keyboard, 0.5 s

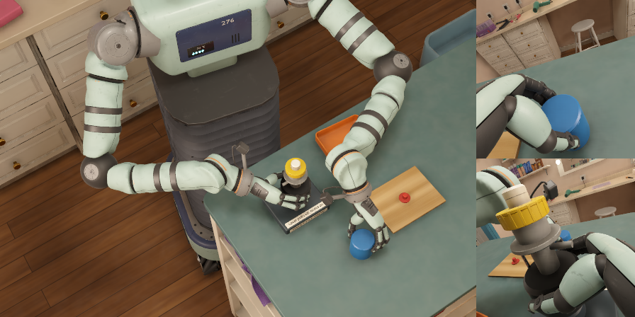R 37 1469 829, 79 42 45, 49 0 -87, 63, tips 13 3 104, 17 77 105, 3 79 105. L 184 1518 703, -20 93 -30, -84 -1 54, 47, tips 12 -9 105, 18 -69 106, 3 -68 105. Camera 1565, -6 85 53, 100 7 0

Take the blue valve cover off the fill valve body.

R> x15 L> a1 f5 z12 thumb -1 34 6 index 0 -26 4 middle -1 -17 2
